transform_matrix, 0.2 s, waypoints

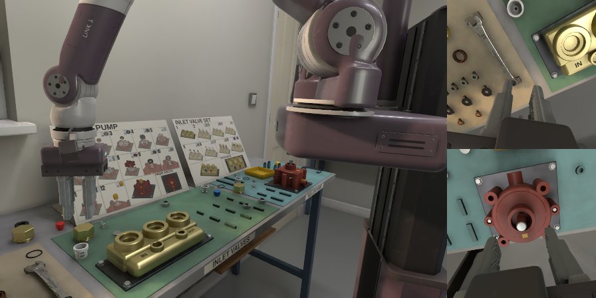R 109 -516 153, 1 -1 -100, -38 -93 0, 58. L 474 274 154, 0 0 -100, -88 -47 0, 24. Base. Camera 102 650 378, 26 -95 -20, -96 -27 5
right matrix: 0.927 -0.375 0.008 0.109 -0.375 -0.927 -0.007 -0.516 0.010 0.004 -1.000 0.153; gripper: 0.058
left matrix: 0.473 -0.881 0.002 0.474 -0.881 -0.473 0.003 0.274 -0.002 -0.003 -1.000 0.154; gripper: 0.024
base: 0.000 0.000 0.000

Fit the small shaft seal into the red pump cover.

right matrix: 0.927 -0.375 0.009 0.108 -0.375 -0.927 -0.008 -0.515 0.011 0.004 -1.000 0.153
left matrix: 0.473 -0.881 0.003 0.472 -0.881 -0.473 0.003 0.274 -0.001 -0.004 -1.000 0.155
base: 0.027 -0.003 0.000
